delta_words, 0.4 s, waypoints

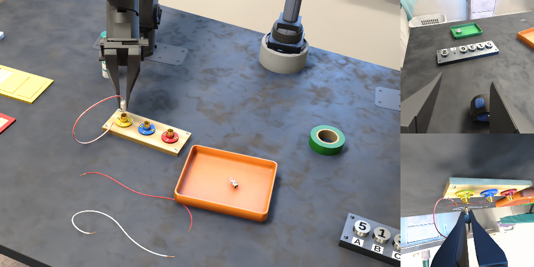R -95 655 826, 7 62 -78, 100 1 9, 10. L 470 600 686, -57 42 -71, -71 19 68, 75. Camera 705, 4 66 75, 100 -6 0

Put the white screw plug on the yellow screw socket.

R right 1 down 8 near 1 tipaway 0 close 4 L right 0
